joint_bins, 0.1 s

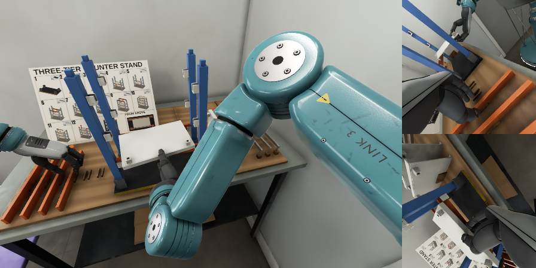R joints 122 -4 -129 122 -153 94 134, 528 -6 963, 94 14 32, 33 -5 -94, 0, tips 19 44 120, 23 58 123, 5 57 120. L joints 92 42 -77 55 115 -77 -84, 629 281 878, 14 0 -99, 0 100 0, 26, tips 15 -26 125, 21 -67 126, 4 -67 125. Torso joints 212. Base. Head -16 38. Camera 192 -24 1278, 76 -22 -61, -27 -96 0

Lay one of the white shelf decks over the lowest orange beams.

124 129 128 127 125 129 127 0 128 128 128 128 128 128 128 128 128 127 127 128 127 128 128 127 69 128 128 128 128 128 128 128 128 128 129 128 128 128 128 128
